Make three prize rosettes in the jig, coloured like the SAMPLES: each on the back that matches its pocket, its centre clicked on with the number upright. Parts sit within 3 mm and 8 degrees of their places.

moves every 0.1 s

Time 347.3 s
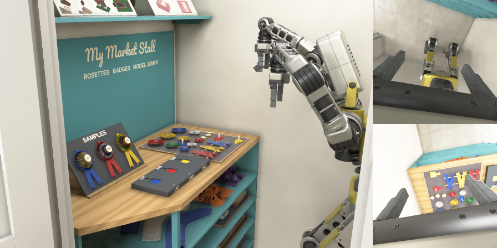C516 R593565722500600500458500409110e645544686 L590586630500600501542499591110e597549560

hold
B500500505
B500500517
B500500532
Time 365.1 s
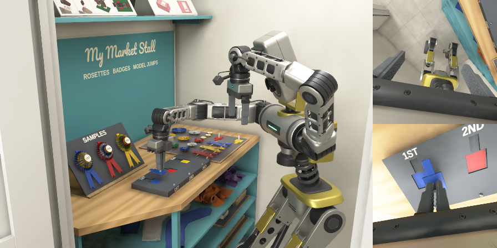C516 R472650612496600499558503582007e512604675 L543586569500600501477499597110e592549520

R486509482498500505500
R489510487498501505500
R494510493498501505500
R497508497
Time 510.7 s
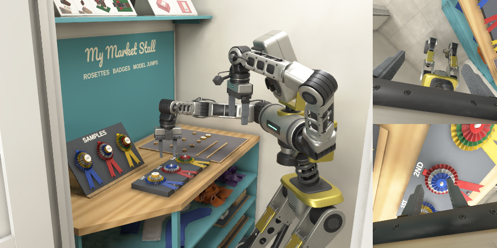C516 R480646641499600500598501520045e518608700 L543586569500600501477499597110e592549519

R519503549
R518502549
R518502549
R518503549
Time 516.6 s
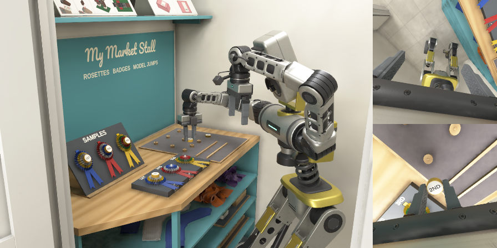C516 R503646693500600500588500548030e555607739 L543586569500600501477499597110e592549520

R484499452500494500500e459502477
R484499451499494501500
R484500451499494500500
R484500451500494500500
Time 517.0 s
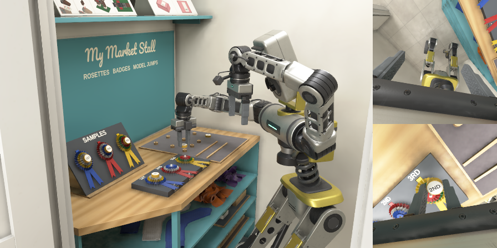C516 R495646671500600500583500556030e537608727 L543586569500600500477500597110e592549519

R484499451500495500500
R484499452500494501500
R484500453499494501500e474494463
R485500454499494500500e478489464
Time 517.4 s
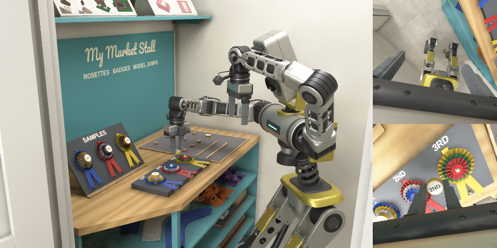C516 R488646650500600500577500563030e523608710 L543586569500600500477500597110e592549519

R487501461500494500500e483492468
R490504469500494501500
R493508480499494501500
R497510490499495500500
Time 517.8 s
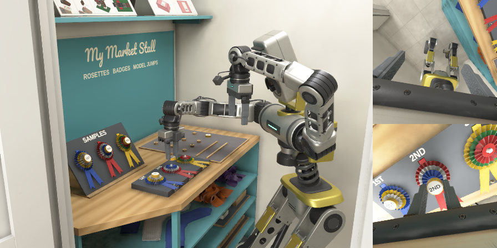C516 R483647636500600500571500570030e517606698 L543586569500600501477499597110e592549519

R499507496500497500500
hold
hold
hold
hold
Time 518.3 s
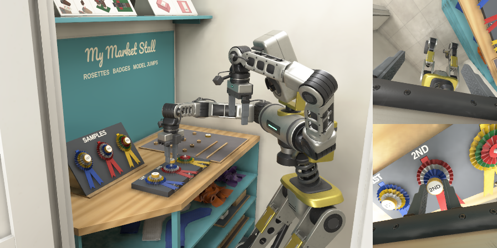C516 R483649635500600500569500572030e516607697 L543586569500600501477499597110e592549519

hold
R500504500
R500509500
R500510500
R500507500
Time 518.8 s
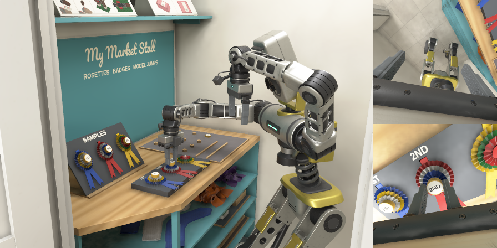C516 R483652635500600500569500572030e516608698 L543586569500600501477499597110e592549519

R500505500
R500504500
hold
hold
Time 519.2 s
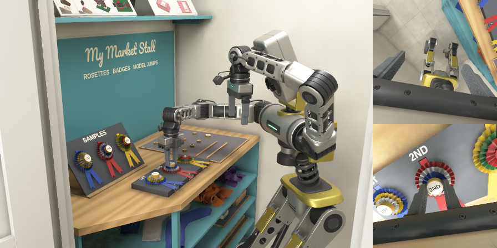C516 R483653635500600500569500572030e517609698 L543586569500600501477499597110e592549519

R500510500
R500517500
R500519501
R500518501
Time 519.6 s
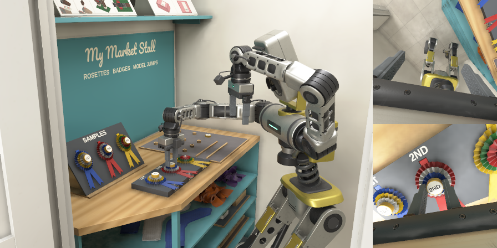C516 R483654635499600500569501572031e517609698 L544586569500600501477499597110e592549519

R500511500
R500505500
R500504500
hold
hold
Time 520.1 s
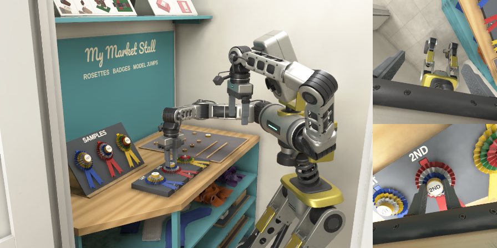C516 R483654635499600500569501572030e517609698 L543586569500600501477499597110e592549519

hold
R500501500
R500498501
hold
R500498500
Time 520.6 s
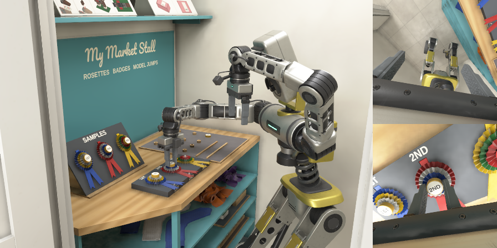C516 R483653635500600500569500572030e517609698 L543586569500600501477499597110e592549519

hold
hold
R500501500
R500502500
hold
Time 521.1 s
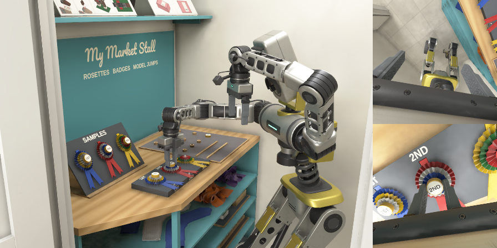C516 R483654635500600500569500572030e517609698 L543586569500600501477499597110e592549519

hold
hold
R500500500500500500511
hold
hold
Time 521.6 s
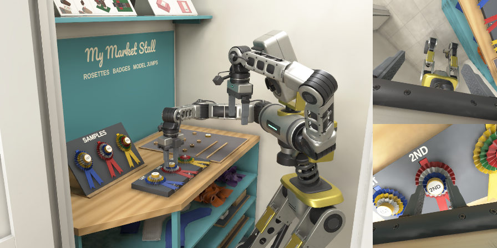C516 R483654635500600500569500572041e517609698 L543586569500600501477499597110e592549519

hold
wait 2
R501492501500500500504
R502483504
R506480517
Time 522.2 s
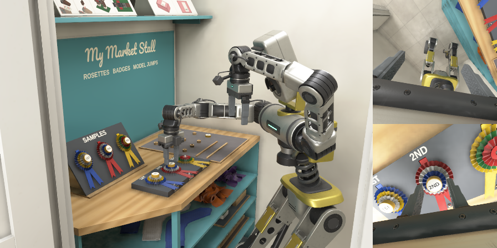C516 R483650636500600500569500572045e517608698 L543586569500600501477499597110e592549519

R511483532
R515490543
R517497548
R518502550
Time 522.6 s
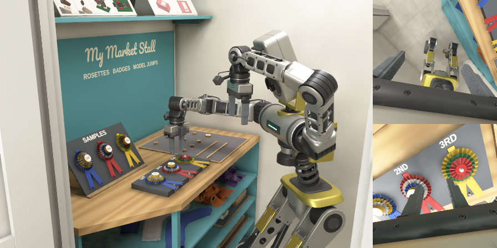C516 R490645653500600500569500572045e525607714 L543586569500600501477499597110e592549519

R518503551
R518503551
R518502550
R518502550
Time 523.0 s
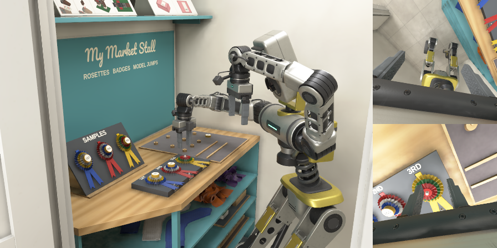C516 R498646676499600500569501572045e541607731 L543586569500600501477499597110e592549519

R518503551
R517503551
R517502550
R518502550
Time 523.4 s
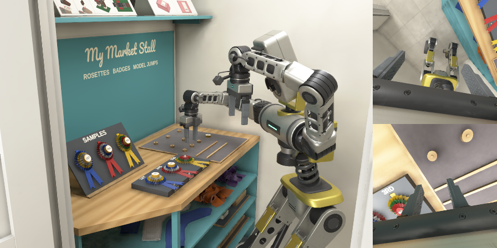C516 R506647698500600500569500572045e562605742 L543586569500600501477499597110e592549519

R518502550
R518502551e542496509
R518502551e539498505
R518503550e537498503
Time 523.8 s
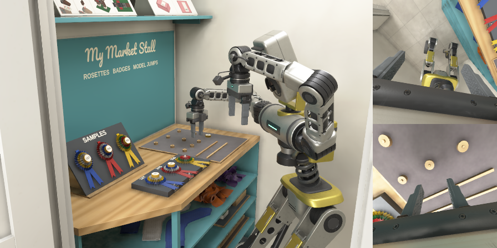C516 R514648721500600500569500572045e581603746 L543586569500600501477499597110e592549519

R518503550
R517502551
R517502551
R517503550
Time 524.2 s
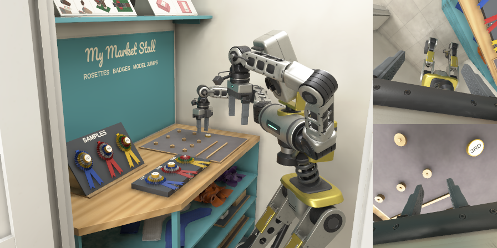C516 R522649743500600500569500572045e594601746 L543586569500600501477499597110e592549519

R517503548e516500498
R515504541e509503499
R512506533
R507509522
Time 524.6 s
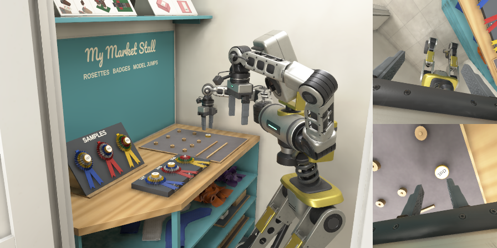C516 R529651762500600500569500572045e599601745 L543586569500600501477499597110e592549519

R504510512
R502506504
R500502501
hold
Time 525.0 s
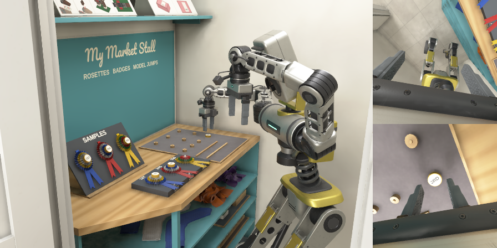C516 R530654765500600500569500572045e600601745 L543586569500600501477499597110e592549519

hold
R500509500
R500518500
R500519500
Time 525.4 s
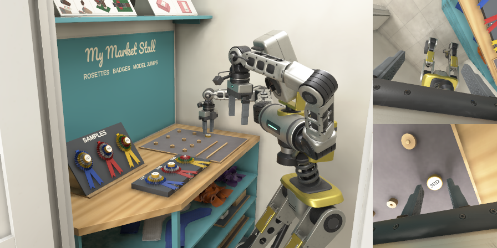C516 R530659765500600500569500572045e599601745 L543586569500600501477499597110e592549519

R500516499
R500510499
hold
hold
hold
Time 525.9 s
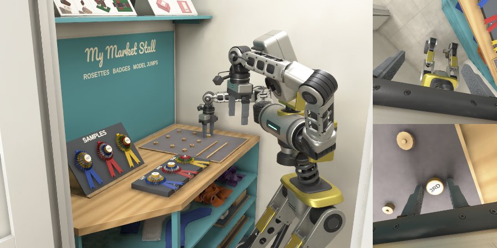C516 R530663765500600500569500572045e599602745 L543586569500600501477499597110e592549519

R500500500500500500460
R500500500500500500460
R500500500500500500469
hold
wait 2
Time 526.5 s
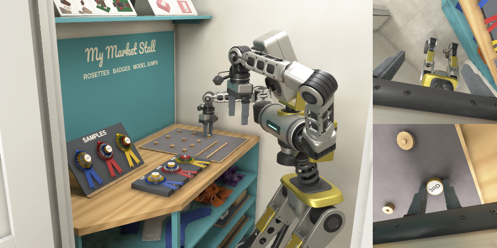C516 R530663765500600500569500572030e599602745 L543586569500600501477499597110e592549519

R500491500
R500481499500501500500
R498471493e500501500
R495466484500502500500
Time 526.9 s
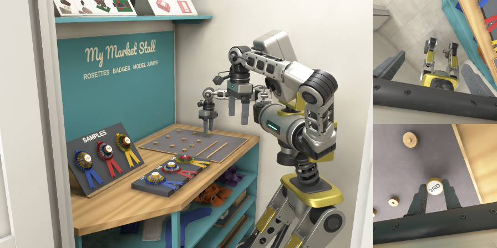C516 R530655763500600500570500572030e600601745 L543586569500600501477499597110e592549519

R490473470
R487483457500502499500
R485492450499502499500
R484498449499502500500e482503502
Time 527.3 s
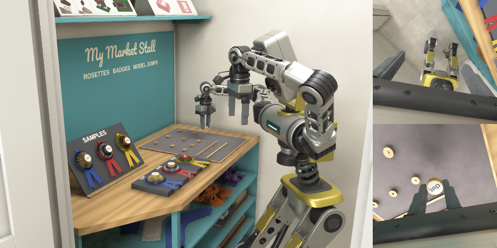C516 R524646746500600500572499569030e596601745 L543586569500600501477499597110e592549519

R484499449500502500500e478504502
R484499449500502500500e476504502
R484499449499502500500e470503500
R485500449499502500500e467504499
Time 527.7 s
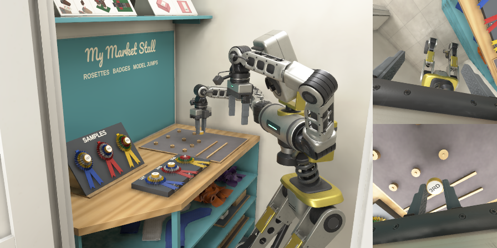C516 R517646724500600501574499567030e584602746 L543586569500600500477499597110e592549519

R485500449499502500500
R484499449500502500500
R484499449500502500500
R484499450499502500500
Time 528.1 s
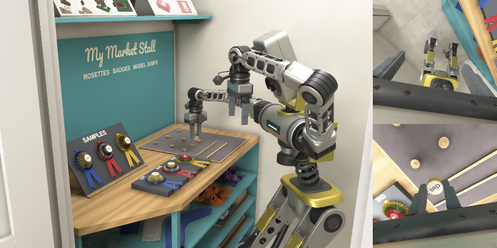C516 R510646701500600501576499565030e566604743 L543586569500600501477499597110e592549519

R485499450499503500500
R485499449
R485500450500502501500
R485500452500502501500
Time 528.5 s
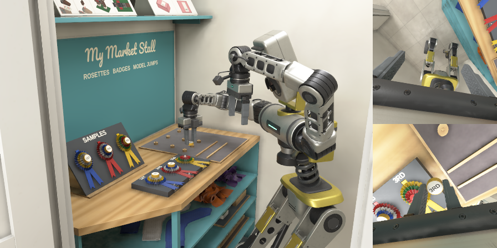C516 R503645678500600500578500562030e546607734 L543586569500600501477499597110e592549519

R487501459500502500500
R489504467500502500500e474499478
R493508478499502500500
R497509489499502500500
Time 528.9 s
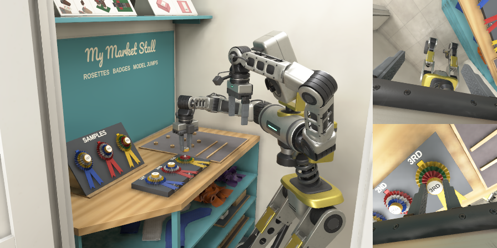C516 R498647663500600500580500560030e533607724 L543586569500600501477499597110e592549520

R499506496
hold
R500500500
hold
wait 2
